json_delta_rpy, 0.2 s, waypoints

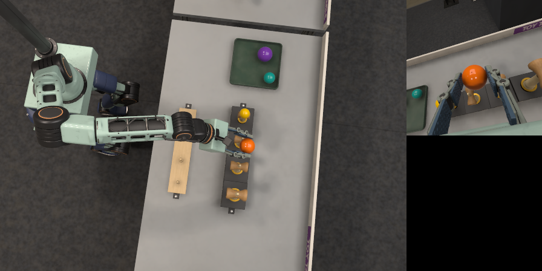R 721 -167 244, 72 0 -69, -1 -100 -1, 51. Base. Camera 609 -371 1499, -3 17 -98, 99 13 0

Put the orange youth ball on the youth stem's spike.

{"arm": {"position": {"x": -9.5, "y": -42.6, "z": -5.0}, "rotation": {"roll": -0.1, "pitch": 0.0, "yaw": -0.7}, "grip": 0.30}, "base": {"forward": 0.0, "left": -0.1, "turn_left": 0.0}}
